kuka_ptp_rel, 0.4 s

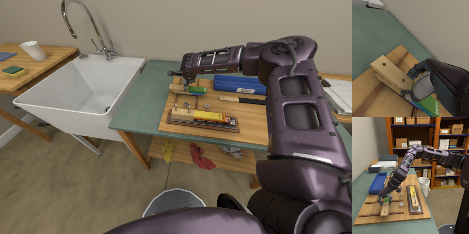R joints 108 31 -123 85 69 -59 84, 625 -159 907, 0 0 -100, 94 -33 0, 29, tips 13 18 104, 20 59 106, 6 59 105, -9 36 47, -18 35 43. Torso joints 590. Base. Camera 126 -15 1304, 61 -11 -79, -18 -98 0

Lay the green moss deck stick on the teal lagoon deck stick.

PTP_REL {A1 -0.58, A2 0.12, A3 0.55, A4 -0.10, A5 -0.49, A6 -0.23, A7 -0.03}
GRIP(14.5)
SET_thumb({thumb_x -0.6, thumb_y -8.3, thumb_z 3.1})
SET_index({index_x 0.6, index_y 4.6, index_z 1.1})
SET_middle({middle_x -0.6, middle_y 4.6, middle_z 1.9})
SET_torso({t1 1.3})
